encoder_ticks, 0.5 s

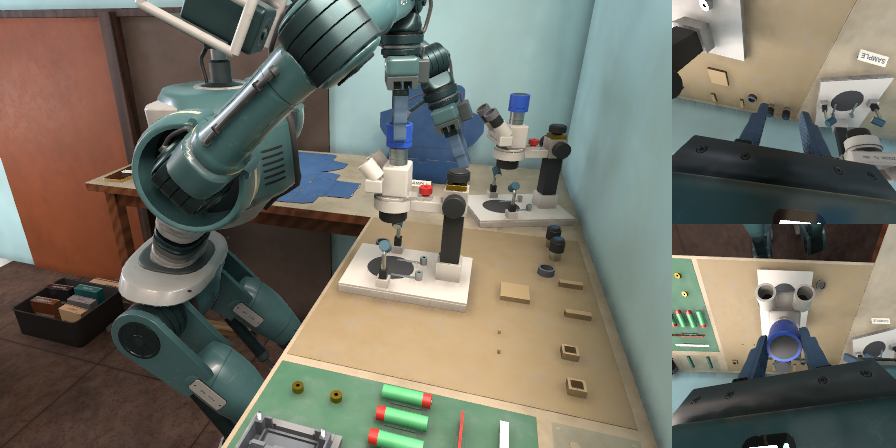R joints 132 25 -94 100 129 -97 75, 351 -56 290, 2 -1 -100, -4 100 -1, 43. L joints 137 30 -125 107 107 -59 55, 494 107 192, 40 -9 -91, 22 98 0, 44. Torso joints 264. Base. Camera 325 -852 472, -9 91 -41, 100 10 -1
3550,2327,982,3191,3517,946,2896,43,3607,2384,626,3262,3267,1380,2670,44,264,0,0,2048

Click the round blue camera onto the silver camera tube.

3534,2333,974,3212,3502,965,2902,33,3605,2383,626,3259,3268,1380,2668,44,264,0,0,2048
